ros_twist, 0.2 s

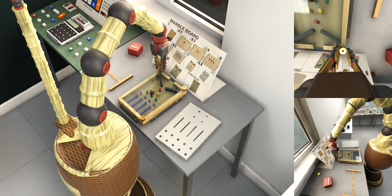R 605 162 68, 1 0 -100, -5 100 0, 24. Camera -386 -840 1499, 42 48 -77, 71 -70 -5

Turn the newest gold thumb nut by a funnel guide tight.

twist: {linear: {x: 0.001, y: 0.001, z: 0.002}, angular: {x: 0.00, y: 0.00, z: -0.67}}
gripper: {position: 0.019}
